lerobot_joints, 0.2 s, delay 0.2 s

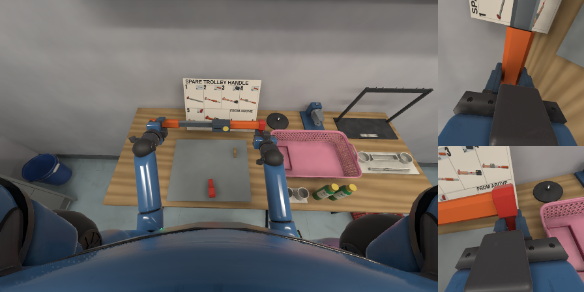R joints -3 -8 113 -2 -43 4, 578 -195 176, 88 2 -47, 1 -100 -3, 22. L joints 10 -4 117 11 -52 -103, 590 274 224, 88 1 -47, -47 2 -88, 38. Torso joints 787. Base. Head 1 59. Camera 99 1 847, 51 1 -86, 1 -100 0
{"right_j1.pos": -3.0, "right_j2.pos": -8.3, "right_j3.pos": 113.0, "right_j4.pos": -2.3, "right_j5.pos": -42.7, "right_j6.pos": 4.4, "right_grip.pos": 23, "left_j1.pos": 10.4, "left_j2.pos": -4.0, "left_j3.pos": 117.4, "left_j4.pos": 11.2, "left_j5.pos": -52.2, "left_j6.pos": -102.8, "left_grip.pos": 41, "t1.pos": 787.2, "forward.pos": 0.0, "left.pos": 0.0, "turn_left.pos": 0.0, "pan.pos": 0.7, "tilt.pos": 59.2}

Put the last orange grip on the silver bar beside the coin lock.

{"right_j1.pos": -2.7, "right_j2.pos": -8.5, "right_j3.pos": 113.2, "right_j4.pos": -0.8, "right_j5.pos": -42.4, "right_j6.pos": 4.4, "right_grip.pos": 0, "left_j1.pos": 9.1, "left_j2.pos": -4.3, "left_j3.pos": 117.8, "left_j4.pos": 9.7, "left_j5.pos": -52.0, "left_j6.pos": -101.2, "left_grip.pos": 0, "t1.pos": 787.4, "forward.pos": 0.0, "left.pos": 0.0, "turn_left.pos": 0.0, "pan.pos": 0.5, "tilt.pos": 59.2}
